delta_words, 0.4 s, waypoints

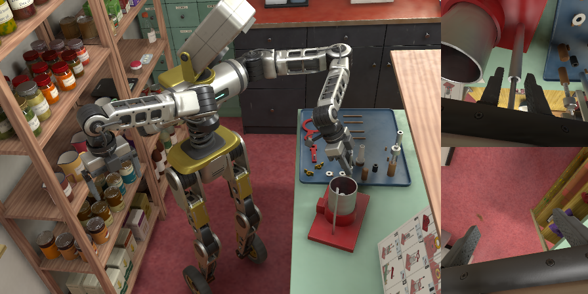R -356 760 766, 0 100 0, 80 0 60, 110. L 308 988 987, 39 90 -19, 45 0 90, 32. Base. Camera 2031, -7 65 75, 99 11 0

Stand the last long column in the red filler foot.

R near 1 L right 4 up 75 away 3 tipaway 0 B500500500
